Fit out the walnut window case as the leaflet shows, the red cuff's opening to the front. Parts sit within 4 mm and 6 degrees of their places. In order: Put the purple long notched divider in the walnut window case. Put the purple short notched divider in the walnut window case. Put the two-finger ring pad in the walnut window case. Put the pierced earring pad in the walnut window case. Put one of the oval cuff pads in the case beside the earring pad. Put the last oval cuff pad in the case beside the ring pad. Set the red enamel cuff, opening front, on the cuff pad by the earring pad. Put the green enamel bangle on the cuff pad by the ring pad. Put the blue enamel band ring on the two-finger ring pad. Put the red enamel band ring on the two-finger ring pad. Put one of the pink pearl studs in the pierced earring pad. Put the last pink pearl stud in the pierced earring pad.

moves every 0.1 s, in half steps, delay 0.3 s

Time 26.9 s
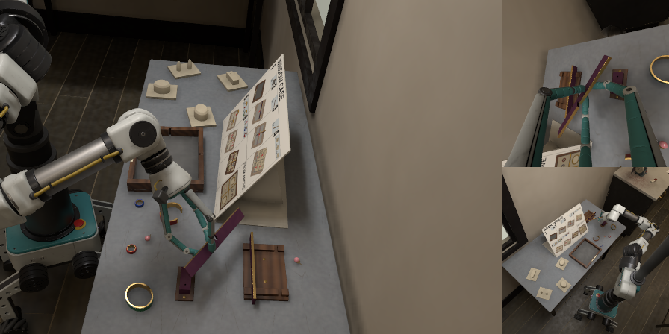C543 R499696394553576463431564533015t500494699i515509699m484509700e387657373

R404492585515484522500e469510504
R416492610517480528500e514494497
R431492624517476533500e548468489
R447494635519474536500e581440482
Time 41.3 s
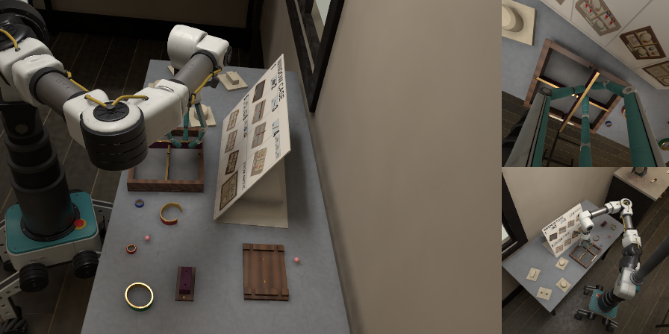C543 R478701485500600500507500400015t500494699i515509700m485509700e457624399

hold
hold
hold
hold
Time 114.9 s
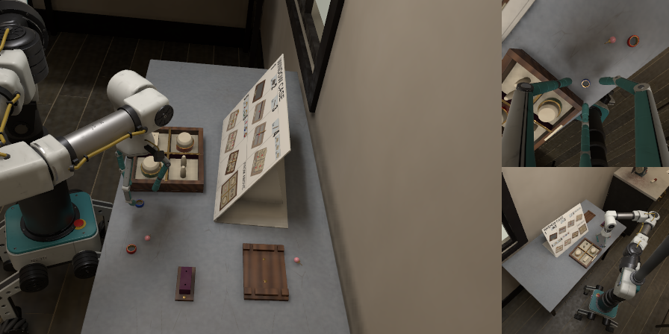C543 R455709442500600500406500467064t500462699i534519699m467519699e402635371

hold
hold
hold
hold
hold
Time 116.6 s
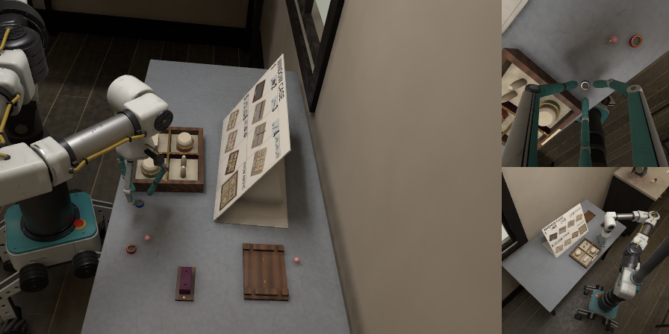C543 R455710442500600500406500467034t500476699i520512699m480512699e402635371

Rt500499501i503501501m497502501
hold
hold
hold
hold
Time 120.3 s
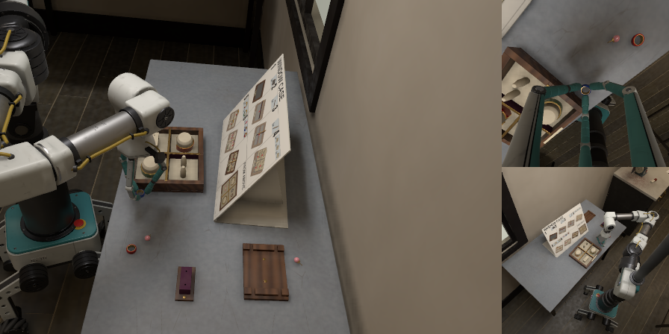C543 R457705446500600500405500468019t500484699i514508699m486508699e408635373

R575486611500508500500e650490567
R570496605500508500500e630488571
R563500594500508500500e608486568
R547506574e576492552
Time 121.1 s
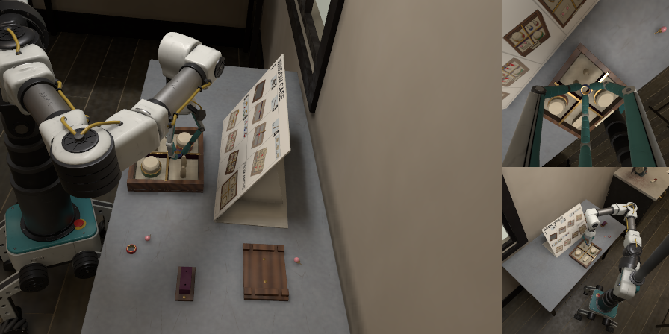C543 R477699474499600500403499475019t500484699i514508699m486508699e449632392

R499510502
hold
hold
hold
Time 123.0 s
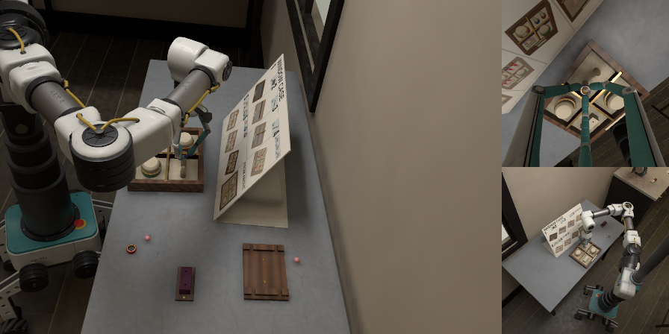C543 R479705477498600499403498476019t500484699i514508699m486508699e452633394

R496532502
R496528502
R496524502
R499516502
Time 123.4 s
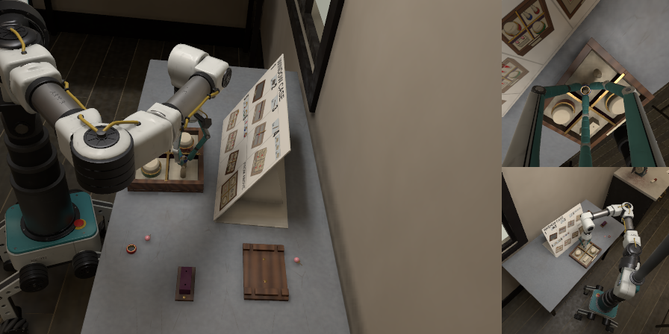C543 R479709477498600499403498476019t500484699i514508699m487508699e451634394

hold
hold
hold
hold
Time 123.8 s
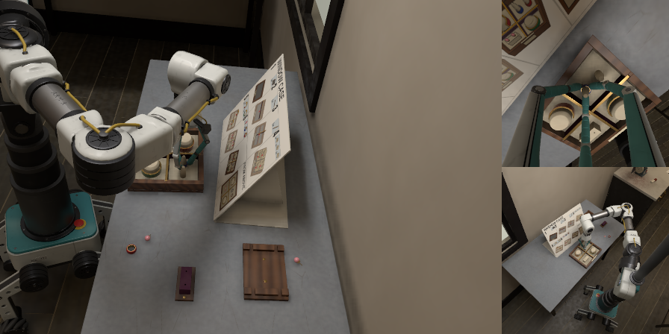C543 R479713477498600499403498476019t500484699i514508699m487508699e452635394

Rt500502500i496498499m504497499
Rt500501500i500500501m500500501
Rt500499500i501500500m499501500
Rt500498500i501501500m499501500
Ri502501499m498501499
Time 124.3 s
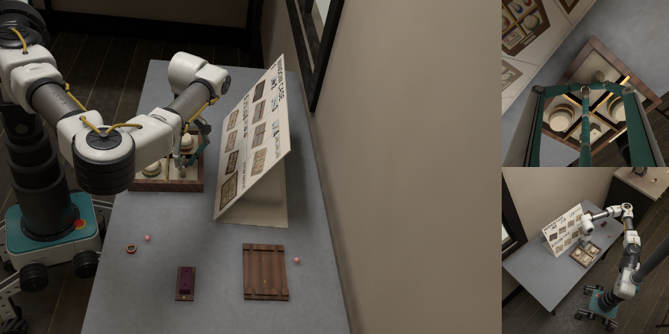C543 R479713477498600499403498476020t500484699i515508699m486508699e452635394

Rt500498500i502501500
Ri502501500
Rt500498500
R497492501
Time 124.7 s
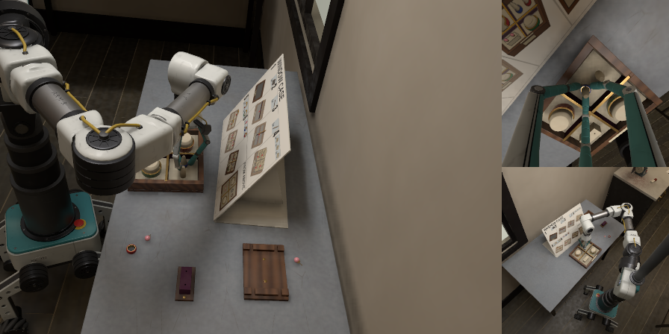C543 R479713477498600499403498476024t500482699i516509699m484510699e452635394

R497482501
R497462501m499500500
R497440501
R492434483t500499500i501501500
R481442452
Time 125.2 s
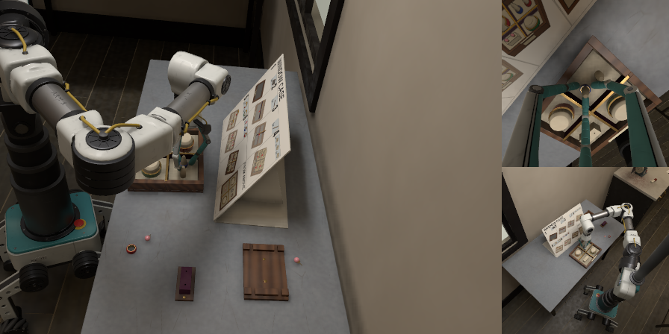C543 R479712477498600499403498476027t500480699i518510699m483510699e451635393

R472460419m499500500
R464474395
R458486382
R456492373499498497500
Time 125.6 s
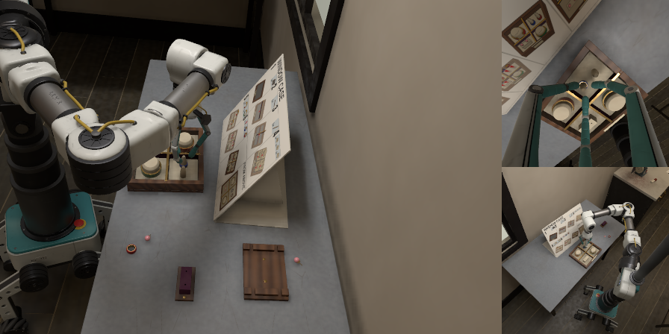C543 R477703473499600499403499476029t500479699i519510700m483510699e445633389

R454496369e340512434
R453496367
R453498367500500500500
R452498368
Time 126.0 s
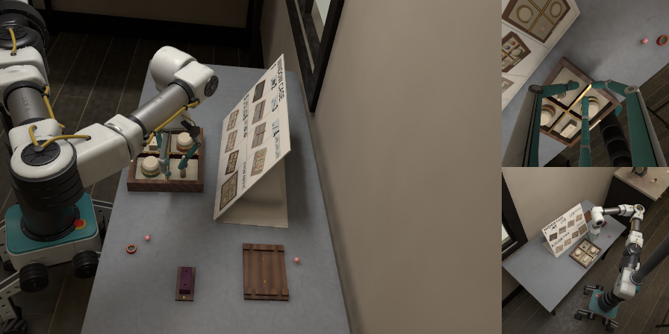C543 R471701454499600500403499476029t500479699i519511700m482510699e423634377

R455500372e347510481
R457504379e364512492
R461508388e379514499
R463516399e399510505
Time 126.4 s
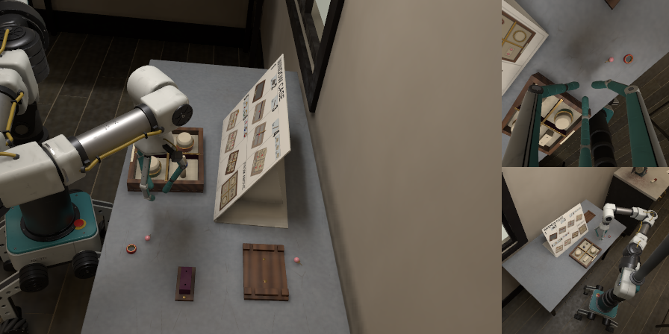C543 R464701432500600500403500475029t500479699i519511700m482510699e397636371

R468524417
R477534437
R485540461
R493538481
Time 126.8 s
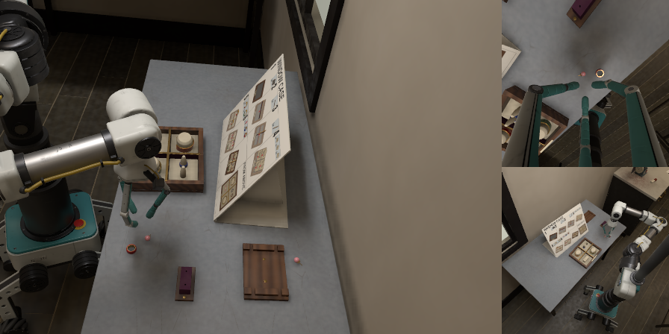C543 R458702414500600500403500475029t500479699i519511700m482510699e379638371

R496530495
R498516499
hold
hold
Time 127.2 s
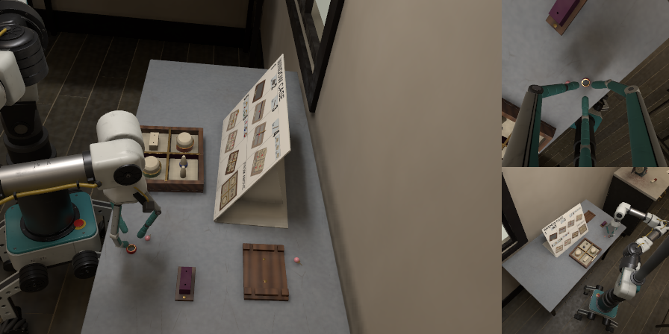C543 R456709407499600500403499475029t500479699i519511700m482510699e374637372

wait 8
R501498503
hold
hold
hold
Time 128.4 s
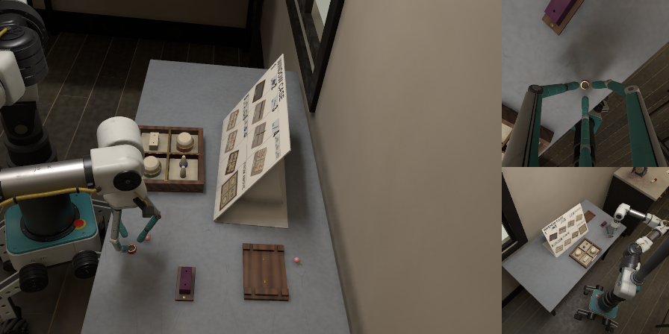C543 R456710407500600500403500475029t500479699i519511700m482510699e374637372

hold
R498506503501500498500e494508501
R498516503e494510501
R498528503e499510502
R498534503e500506500
R499532502e500504500
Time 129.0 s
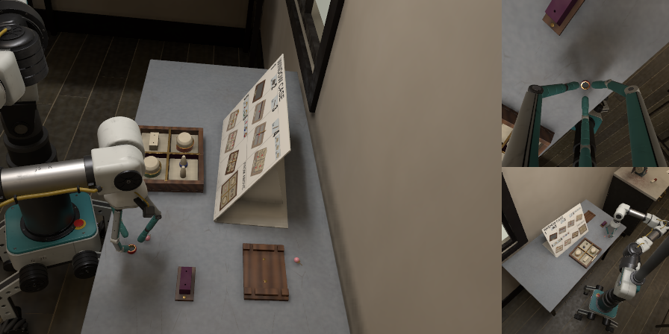C543 R456711407500600500403500475029t500479699i519511700m482510699e374638372

R499526502e500504500
R499516502
hold
hold
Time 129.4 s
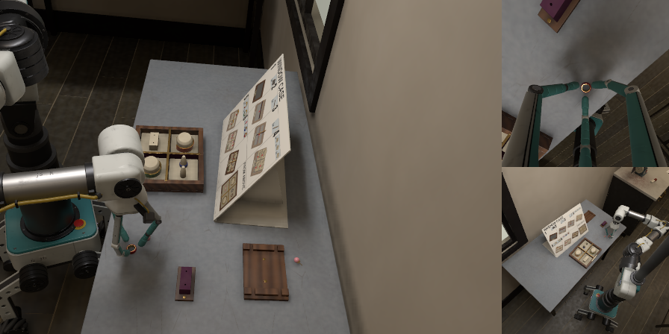C543 R456716407500600501403500475029t500479699i519511700m482510699e374639372

hold
Rt500502500i498499500m502499500
Rt500504500i496498500m503498500
Rt500504500m503498500
Rt500504500i496498500m503498500
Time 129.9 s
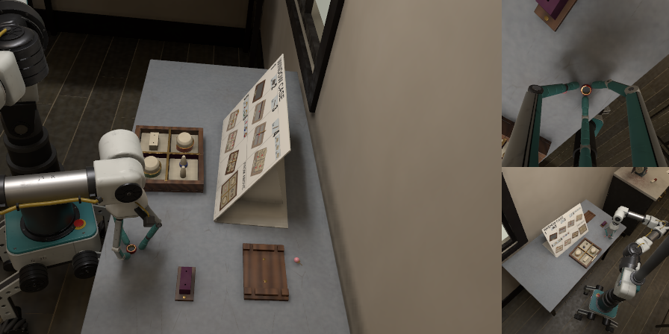C543 R456718407500600500403500475027t500480699i518510699m483510699e374639372

Rt500504500i496498500m503498500
Rt500504500i496497500m504498500
Rt500502499i496497498m504498499
Rt500506497i490494496m509495496
R499498502i491495496
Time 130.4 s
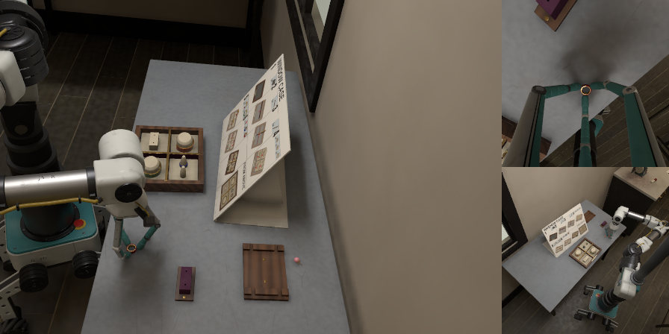C543 R456718407500600500403500475021t500484700i515509700m485508699e374639372

R497488501t500506498m507496497
R499472502
R502448508
R505428518498502499500i492496498e516496498
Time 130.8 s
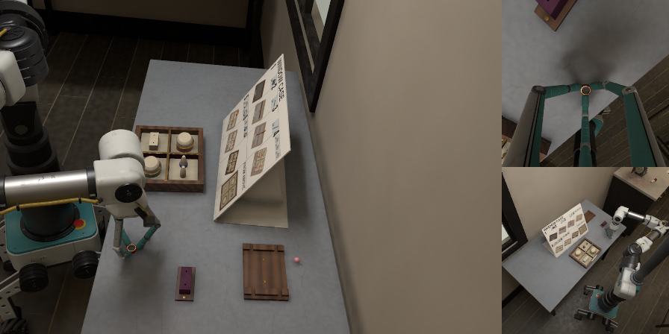C543 R456718407500600500403500475019t500485699i514508699m486508699e374639372

R513418542500506500500e535498494
R522420565500510500500e562498493
R533432591500514500500e595494493
R542448607499518502500e620490495
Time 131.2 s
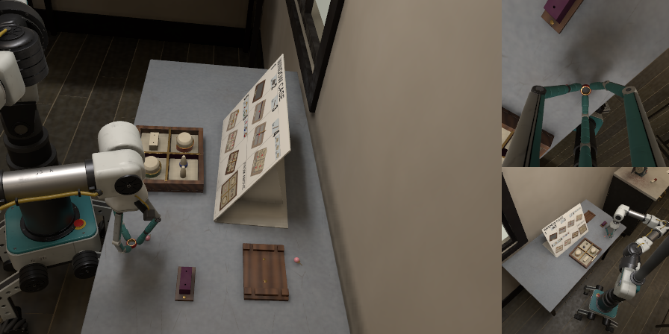C543 R457708409501600500403501476019t500485699i514509699m486508699e376638372

R548466624500520500500e636486503
R550480631500522500500e648488511
R550490635500522500500e654486524
R550494635500524500500
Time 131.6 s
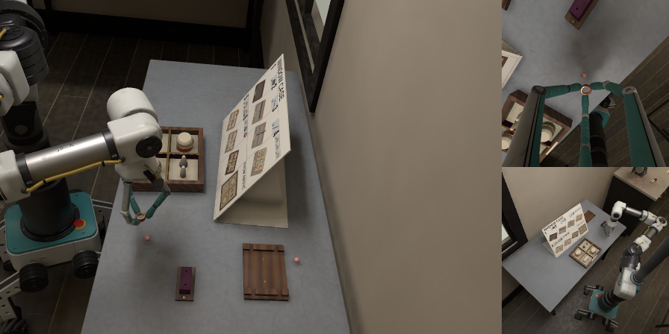C543 R462700422500600500401500484019t500485699i514509699m486508699e394637371

R545498628502522501500
R544500622502522501500
R540498607503518499500
R533500596501516498500
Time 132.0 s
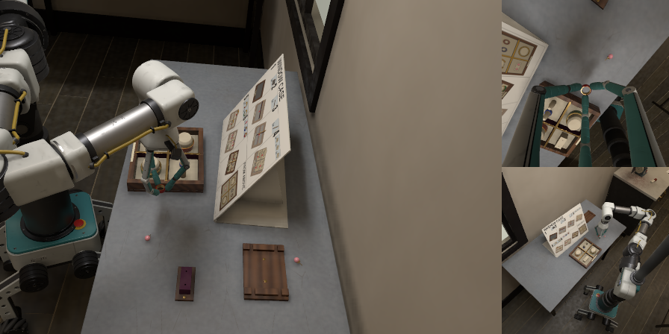C543 R472698446500600499400500498019t500485699i514509699m486508699e420634376

R526506577501512498500
R518512557500510500500
R510518533
R503522517
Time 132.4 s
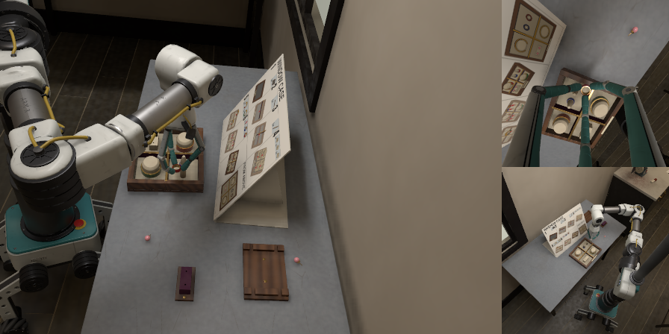C543 R478699461500600500400500507019t500485699i514509699m486508699e438634384

R499516504
R496508502501500498500
R497500501
hold
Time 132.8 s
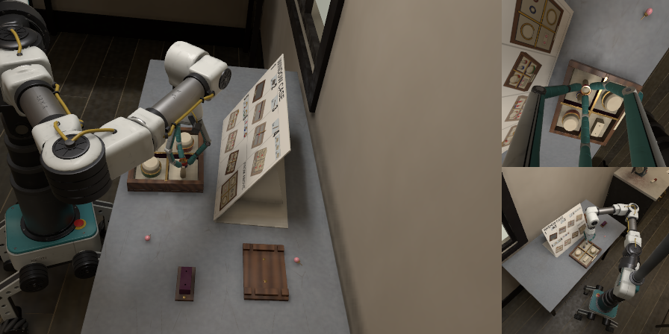C543 R480702467499600500400499510019t500485699i514509699m486508699e443634387

hold
hold
hold
hold
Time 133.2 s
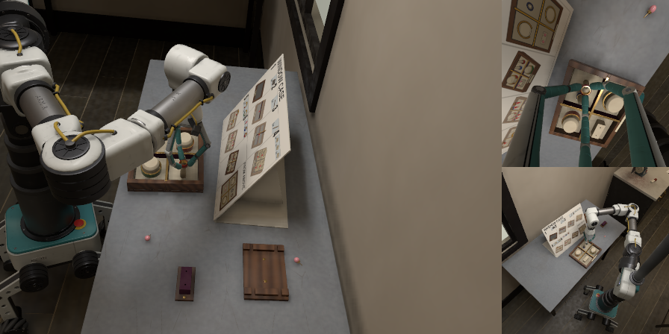C543 R480703467500600500400500510019t500485699i514509699m486508699e442634386

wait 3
R496498502
hold
Rt500505499i491495497m508495498
R497498501
hold
hold
R497502501498502503500
R497506501497502505500
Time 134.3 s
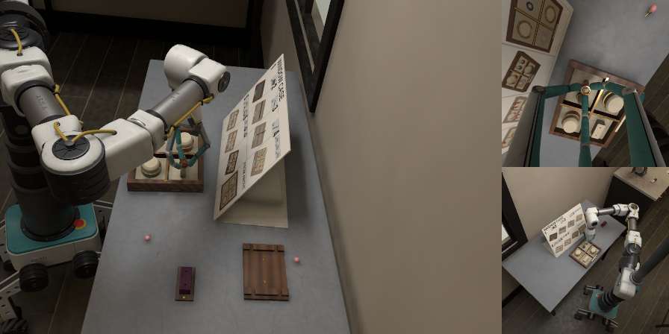C543 R480703467500600500400500510019t500485699i514508699m486507699e442634386

R497510501e505496503
R497514501
R497520501
R497526501
R499530502
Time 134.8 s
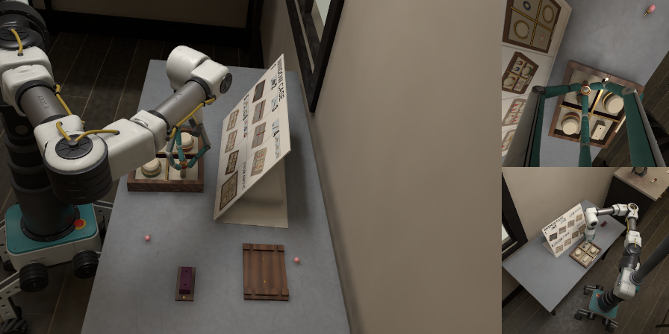C543 R480704466498600499401498511019t500485699i514508699m486507699e443634387

R497532501
R496530502
R496526502
R497516501
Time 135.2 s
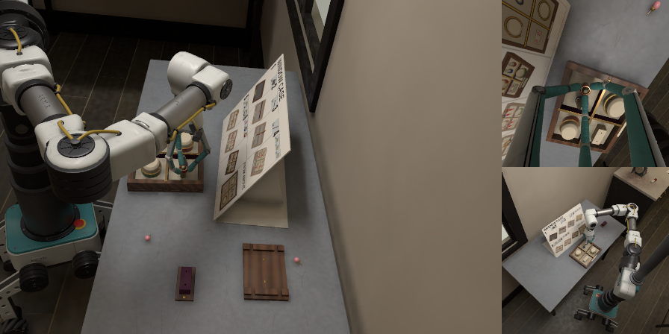C543 R480709466498600499401498511019t500485699i514508699m486507699e443635387

hold
hold
hold
Rt500504499i494496498m506497498
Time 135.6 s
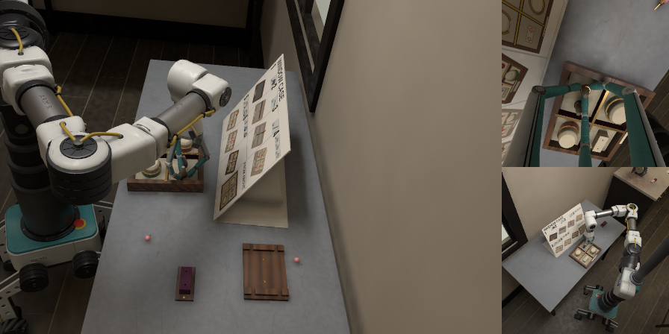C543 R480713466498600499401498511019t500485699i514508699m486507699e443635387

Rt500501499i498499499m502499499
Rt500499500i501500500m499500500
Rt500499500i501501500m499501500
Rt500498500i501501500m498501500
Rt500497500i502501500m498501500
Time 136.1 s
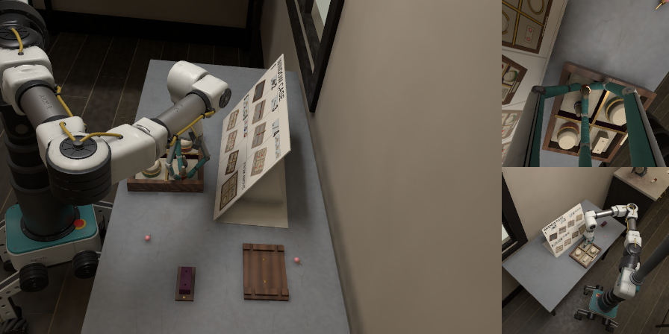C543 R480713466498600499401498511021t500484699i515509699m485508699e443635387

Ri502501500m498501500
Rt500498500i502501500m498501500
R499496502m499501500
R499486502
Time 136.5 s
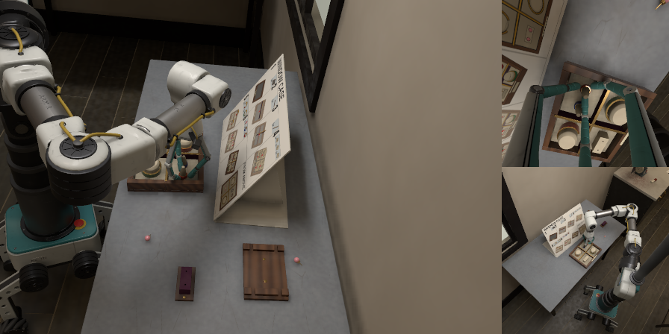C543 R480713466498600499401498511028t500480699i518510700m482509699e443635387

R499472502
R497450501t500499500
R494434491500498500500m500501500
R485436461504492498500
R474450426509488494500
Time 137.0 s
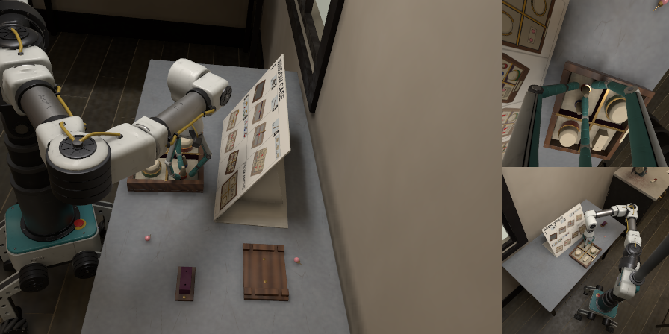C543 R480710466498600499401498511029t500480699i518511700m482510699e443635387

R465470393513482492500
R458482374514480490500e320508428
R456492366515478491500e305514440
R454496365515478491500e300520455
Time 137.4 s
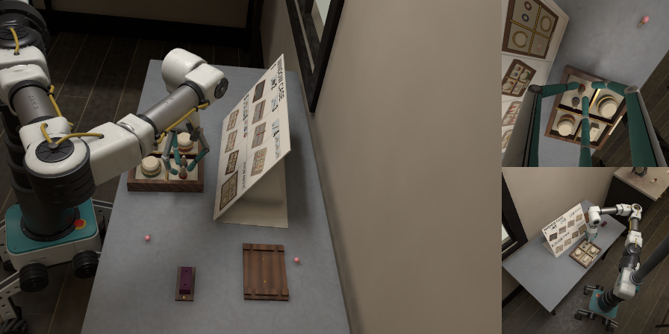C543 R477701457500600503400500505029t500479699i518511699m482511699e430634380

R453502367516478494500e311522472
R456506371514480493500e333520489
R462512382513482494500e358520498
R465520396513484494500e384516505
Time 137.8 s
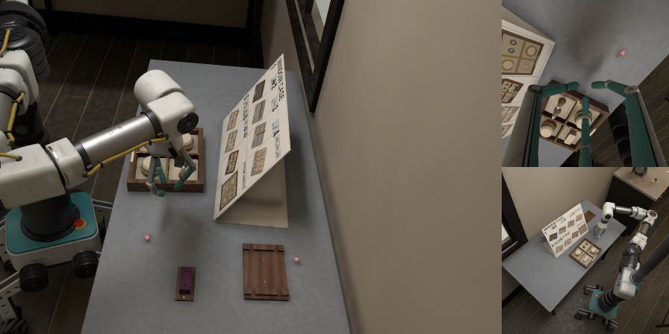C543 R471701436504599512400505493029t500479699i518511699m482511699e399636371

R472534419509486497500e421516508
R481542442507490497500e445514507
R488544468
R493538486
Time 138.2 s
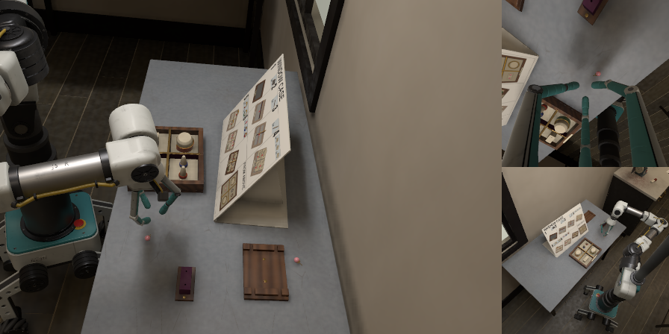C543 R465704418506598520402509485029t500479699i518511700m482511699e378639371

R497524498
hold
hold
hold
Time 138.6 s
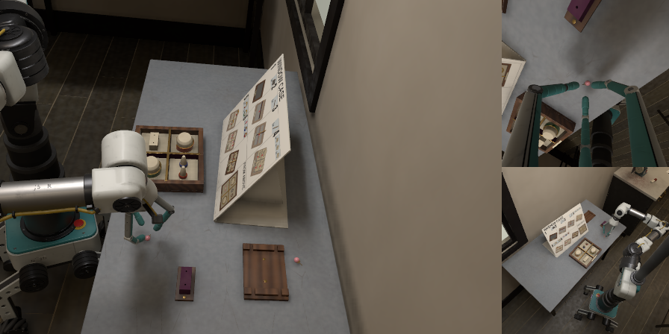C543 R464711414506597522402510482029t500479699i518511700m482511699e374640372

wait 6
R498504503500502500500t500502500i498498500m502499500
R498512506500504500500t500504500i496498500m504498500
R497524505500506500500i497498500
R497528505i496498499m503498499
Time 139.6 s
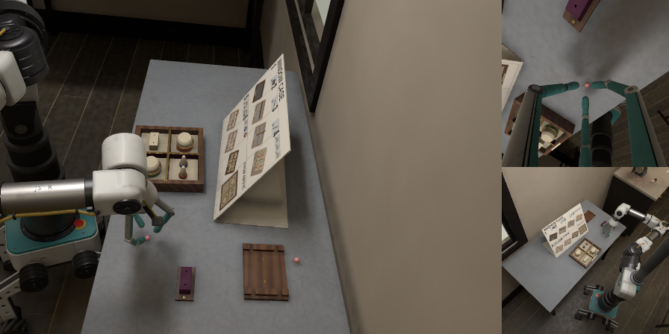C543 R464711414506597522402510482029t500479699i518511700m482511699e374640372

R498528503t500506498i491495497m508495497
R498524503t500501500i498499500m501499500e500508500
Rt500503499i496498499m505497499e500508500
R499506502t500497502i505503502m496502502
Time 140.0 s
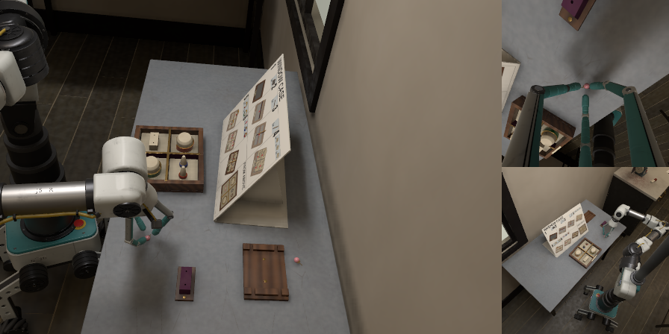C543 R464715415506597522402510485019t500483699i513508699m486508699e374640372

Rt500498501m496502501
hold
Ri503502501
Ri503502501
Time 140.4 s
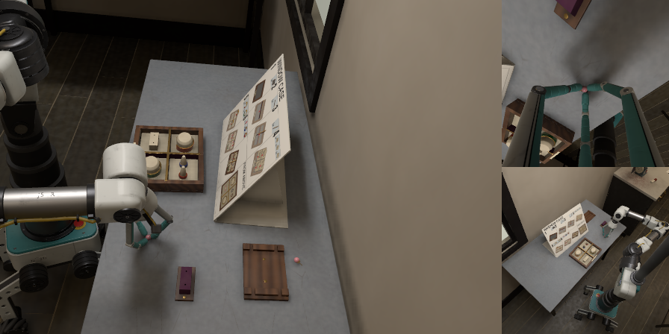C543 R464718415506597522402510485015t500484699i511507699m489507699e374641372

Rt500504500i497498500m504498500
hold
Rt500504500m504498500
Rt500504500i497498500m504498500
Rt500501500i497498500m500499500
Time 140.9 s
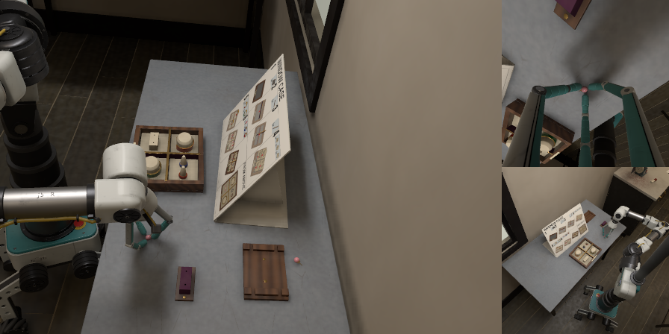C543 R464718415506597522402510485013t500487699i510506699m488507699e374641372

Rt500501500i499500500m502499500
Rt500505498i495497498m507496497
Rt500506497i494496497m509495496
R499492502t500506498m508495497
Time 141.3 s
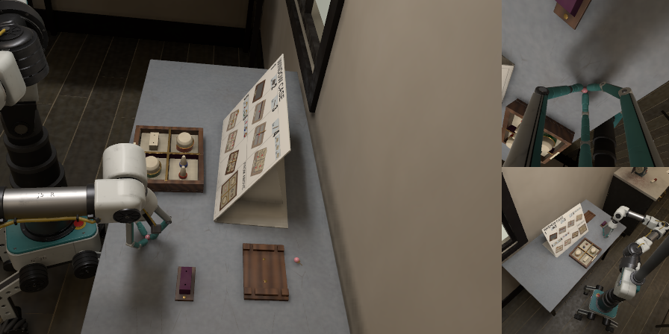C543 R464718415506597522402510485011t500488700i509505699m489506700e374641372

R499482502
R499460504500502500500i493497498
R498436511497506501500i493497497e501494498
R497418527491518503500e521486497
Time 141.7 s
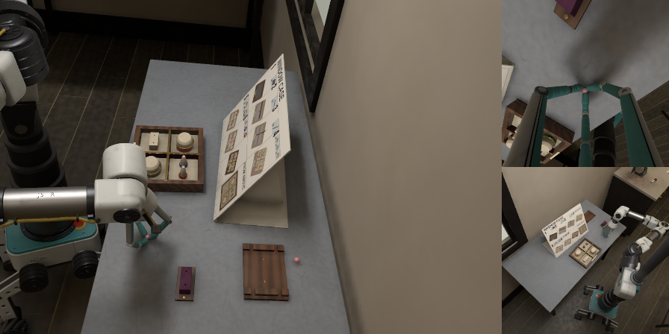C543 R464717415506597522402510485009t500489699i508505699m490506699e374641372

R494414553481536511500i493496497e553476492
R495424578472554520500t500506498m508495497e605466490
R496442598466566526500e650468493
R497460603466574530500
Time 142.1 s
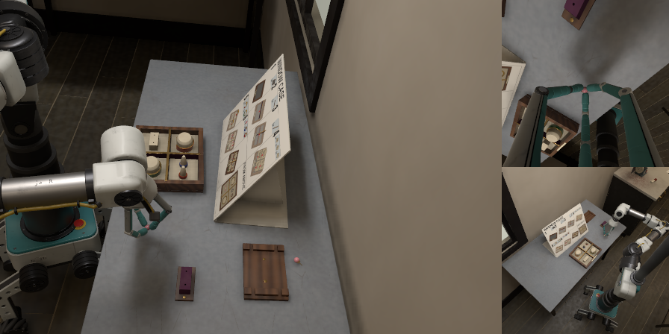C543 R463706418506598517401508493009t500489699i508505699m490506699e377639372

R497474603468578534500
R498484602473580537500
R497490599478582541500
R497496596482582543500
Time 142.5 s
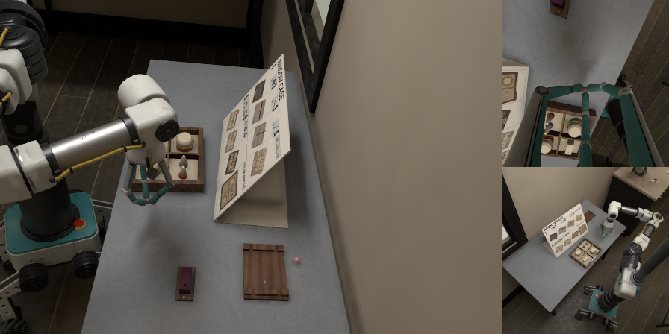C543 R462698434491600497407492536008t500489699i508505699m490506699e403634372

R497498592486582543500
R497500589490582544500
R496500586494582542500
R496502583499582542500
